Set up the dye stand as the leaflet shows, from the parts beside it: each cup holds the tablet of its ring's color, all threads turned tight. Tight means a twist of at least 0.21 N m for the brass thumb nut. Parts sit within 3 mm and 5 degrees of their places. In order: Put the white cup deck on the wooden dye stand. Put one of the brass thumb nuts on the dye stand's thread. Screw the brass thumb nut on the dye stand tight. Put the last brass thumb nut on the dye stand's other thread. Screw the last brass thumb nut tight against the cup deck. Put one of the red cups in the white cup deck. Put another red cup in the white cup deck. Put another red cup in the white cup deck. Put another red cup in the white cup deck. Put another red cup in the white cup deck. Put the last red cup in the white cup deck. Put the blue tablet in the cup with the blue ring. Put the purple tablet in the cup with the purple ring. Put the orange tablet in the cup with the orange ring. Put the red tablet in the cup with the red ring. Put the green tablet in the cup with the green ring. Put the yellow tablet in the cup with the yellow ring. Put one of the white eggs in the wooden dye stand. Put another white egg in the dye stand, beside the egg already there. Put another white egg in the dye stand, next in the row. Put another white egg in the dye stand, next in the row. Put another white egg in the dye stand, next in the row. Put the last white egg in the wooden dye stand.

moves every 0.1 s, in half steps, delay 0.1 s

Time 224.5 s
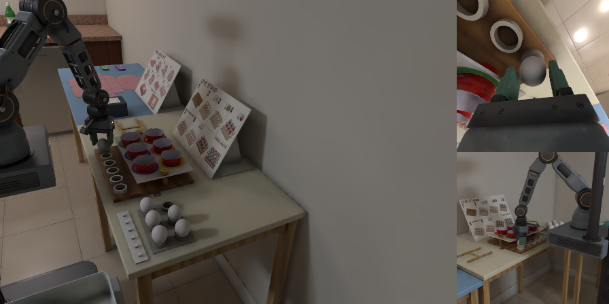C529 R382653540501600501400501500052e363526505

R529452461
R548464437498502500500
R559478422
R561486420
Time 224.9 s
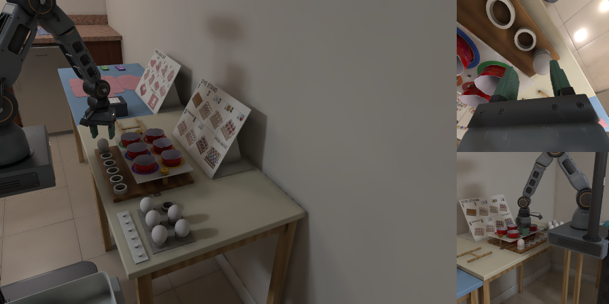C529 R390644530500600500400500501055e365520494

R562492417500502500500
R564496415
R564498415
R564500417
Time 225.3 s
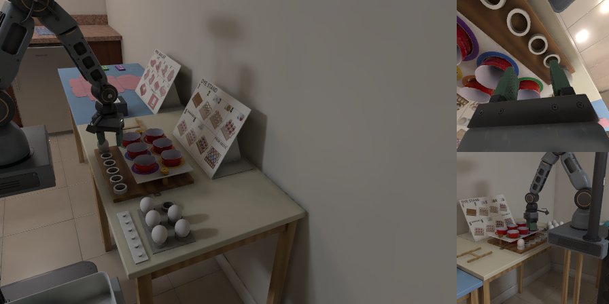C529 R403642511500600501400500502055e371518484

R564504415
R566506415498502498500
R564506417
R564506417
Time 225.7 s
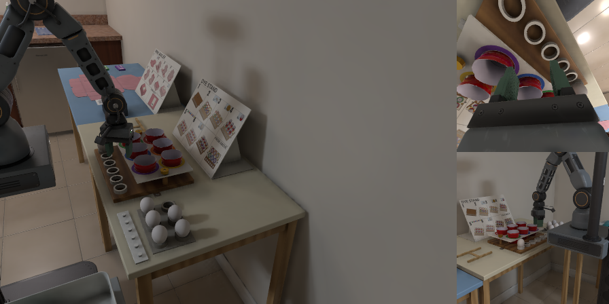C529 R417643492500600501400500503055e378519475

R564508415500502500500
R564512415
R564514417
R564514417498502498500
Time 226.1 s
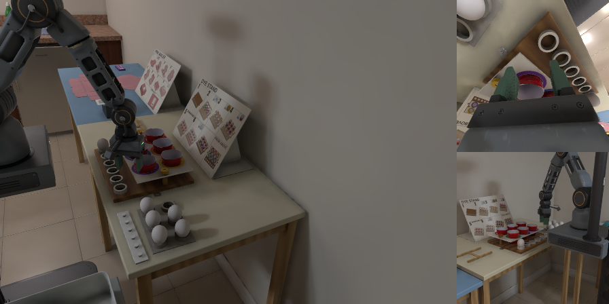C529 R430644474500600501400499504055e386523466

R564516417
R561520422
R546522439
R531522461
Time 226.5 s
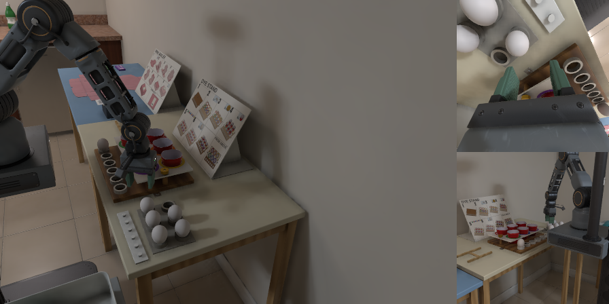C529 R443648456500600501400500505055e394530458

R516514480
hold
hold
hold
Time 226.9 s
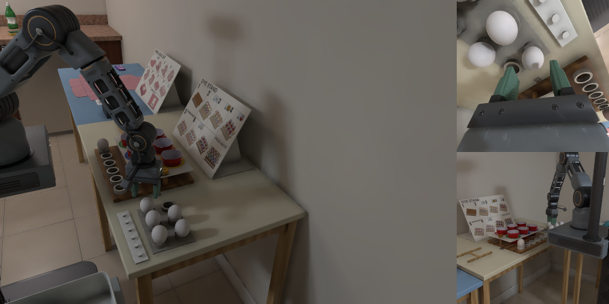C529 R446650453500600500400500505055e396532456

R500520502
R500538502
R500548500
R500548500
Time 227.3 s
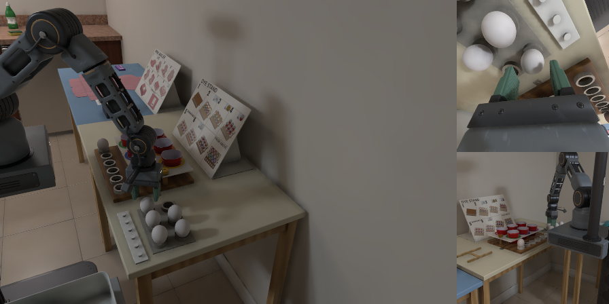C529 R446656453500600500400500505055e400536456

R500538500
R502526500
R500512500
R500504500
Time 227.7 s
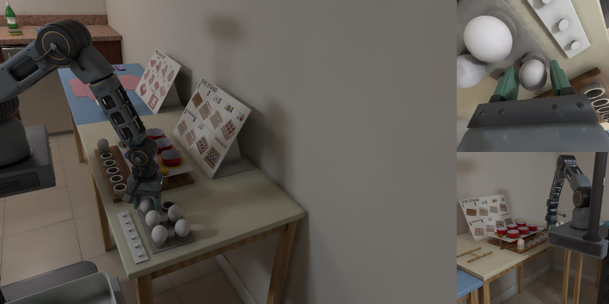C529 R446663453500600500400500505055e403540456

hold
R500500500500500500483
hold
hold
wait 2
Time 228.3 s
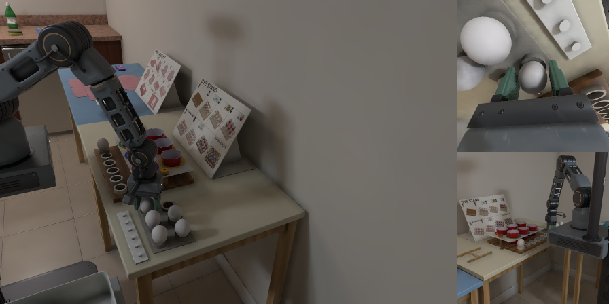C529 R446664453500600500400500505043e403540456

hold
hold
R500500500500500500493
R500500500500500500504
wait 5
R500482500
R495466503
R473464516
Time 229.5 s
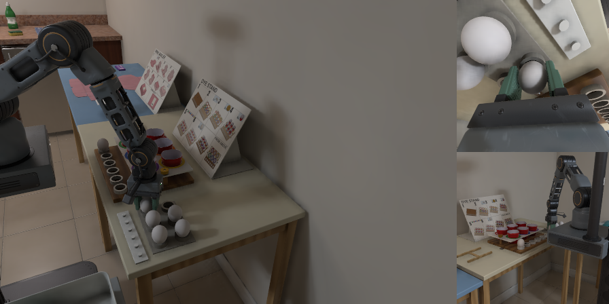C529 R446661453500600500400500505043e401538456

R447472532
R428480546
R418484556
R416486565500498500500
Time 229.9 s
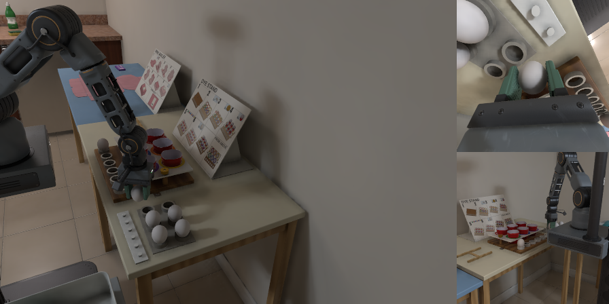C529 R433655461500600500400500505043e393529462

R416486569500494500500
R422488574500484502500
R424492577502476502500
R429494580502474502500
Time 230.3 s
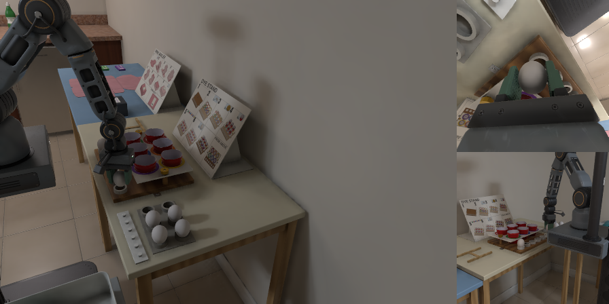C529 R416653477500600500400500497043e385523472

R434494585500474502500
R439494591500474500500
R444496594502474500500
R447498595502474502500
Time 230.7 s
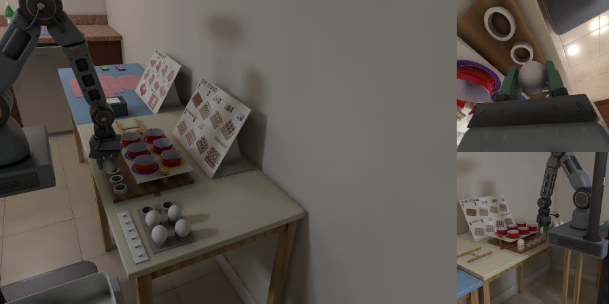C529 R402651496501600500403501477043e377521484

R453500598500474502500
R460504600500474502500
R466506599502474502500
R474512579502478500500
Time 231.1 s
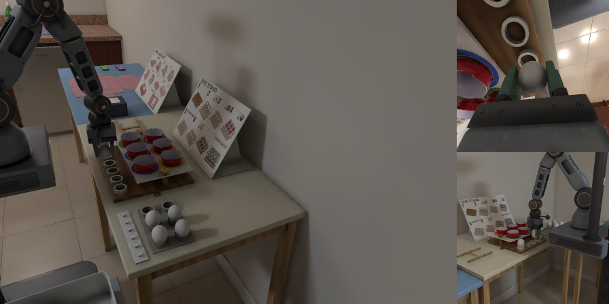C529 R392652517500600500409500459043e370523496

R485514554502486500500
R494510528500492502500
R498504511
hold
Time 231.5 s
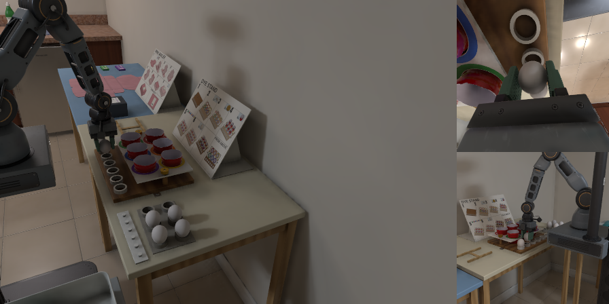C529 R389654527500600500413500450043e369526501

hold
R502516500
R500530500
R500530500
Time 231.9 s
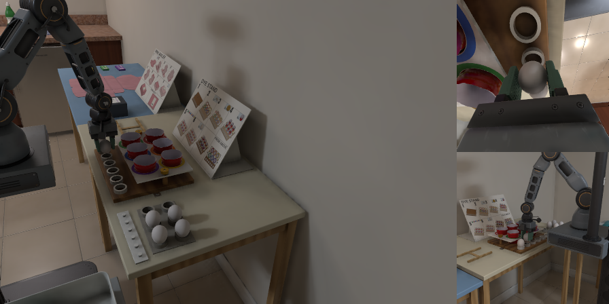C529 R389657527500600500413500450043e371528503

R500520500502502498510
R500510500502502498509
R500502500500500500500
hold
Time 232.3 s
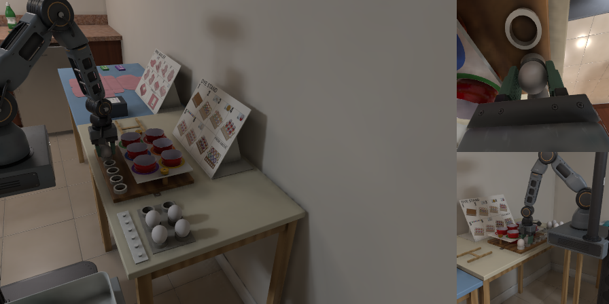C529 R389660527501600501413501451047e372530505

hold
hold
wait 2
R500474500
R500450500500500500503
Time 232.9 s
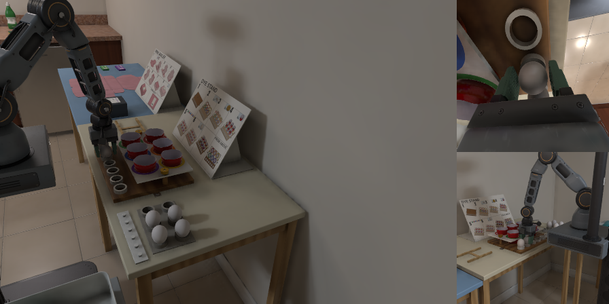C529 R389658527500600500413500451052e371529504

R503446495
R509456486
R529468463
R546476439
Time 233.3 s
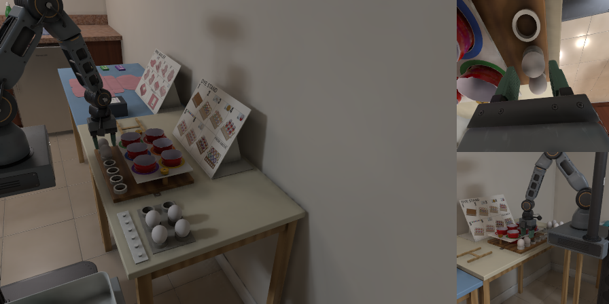C529 R391649525500600500413500451054e368522495

R557480422
R562484415
R565486411500502500500
R565490411500506500500
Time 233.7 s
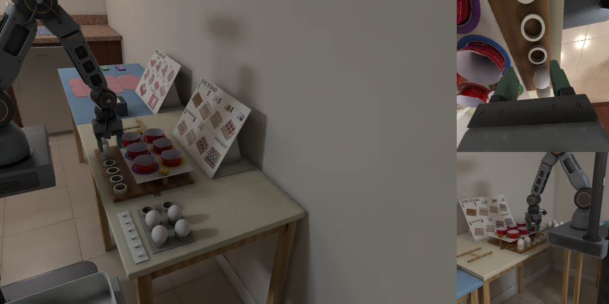C529 R403645508500600501413500451055e373519483

R565492413498516498500
R567492412498528498500
R567494410498532500500
R567496410500534500500
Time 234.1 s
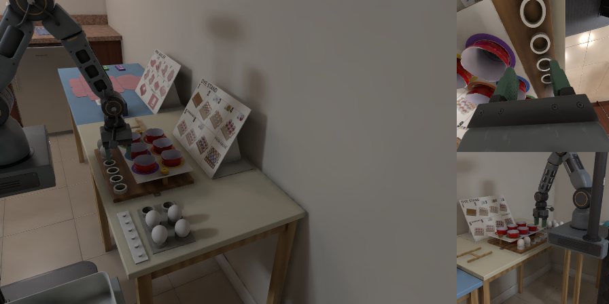C529 R417643488500600501407500464055e379519473

R567498412500534498500
R567498412498534498500
R565500411498532500500
R567504410498534500500
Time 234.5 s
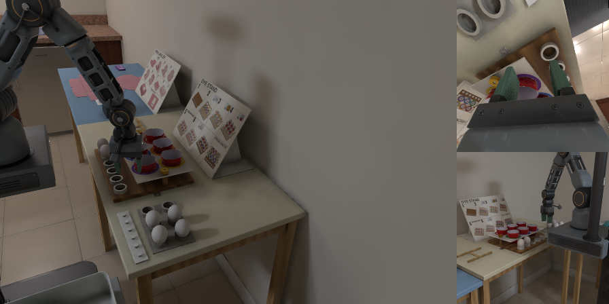C529 R431642468500600501401500489055e385522463

R567508412498534498500
R567510412498534498500
R563516413500532500500
R560524418500532500500
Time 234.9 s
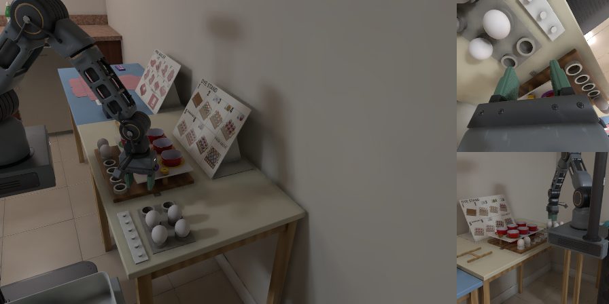C529 R445644449500600500401500514055e393529453

R544532439498526498500
R529534463498518498500
R513522485500510498500
R505508497
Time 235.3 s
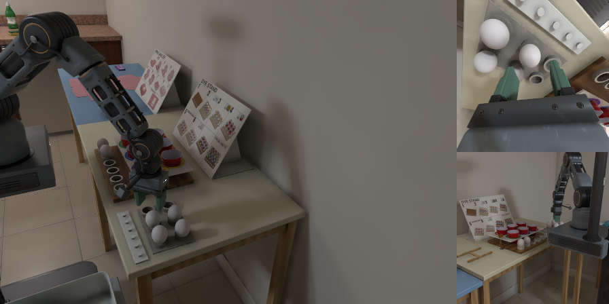C529 R453650437500600500405500530055e399536448

hold
hold
R500518500
R500538502
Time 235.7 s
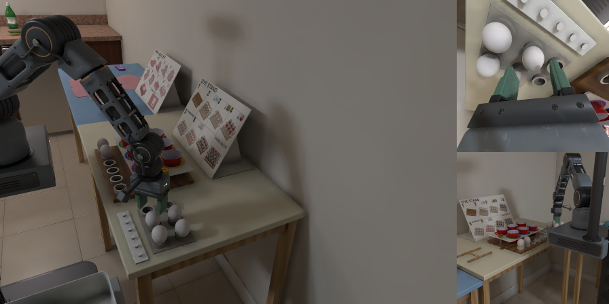C529 R454651437501600500405501531055e399537448

R500548502
R500548500
R500538500
R500526500
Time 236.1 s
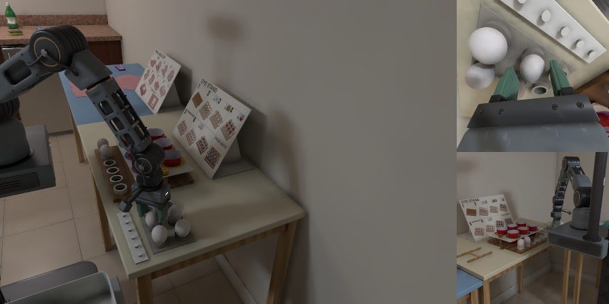C529 R454661437501600500405500531055e404544447

R500512500
R500504500
hold
R500500500500500502483
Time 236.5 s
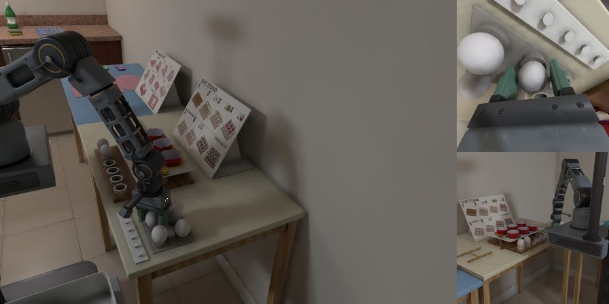C529 R454664437501600500405501531055e405545447

hold
hold
hold
hold
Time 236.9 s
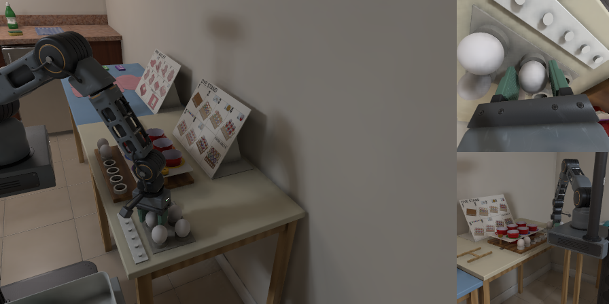C529 R454664437500600500405500531043e405545447

hold
hold
R500500500500500500493
R500500500500500500504
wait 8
R500482500
R495466503500498500500
R471464518500490500500
